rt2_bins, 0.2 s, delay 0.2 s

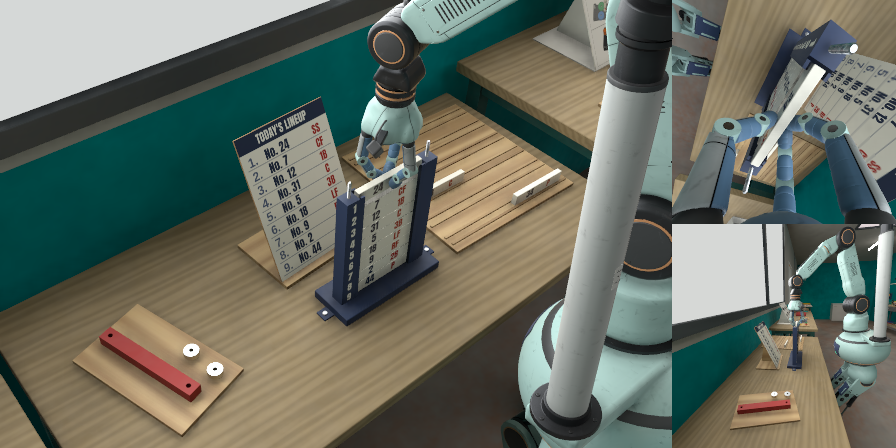R 355 128 254, -1 0 -100, 100 3 -1, 8, tips 0 -17 146, 8 6 144, -8 6 144. Base. Camera -317 796 1036, 55 -47 -69, -62 -78 3

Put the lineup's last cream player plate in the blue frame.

0 128 128 128 128 128 128 242 128 117 133 129 134 130 127 134 130 128 128 128
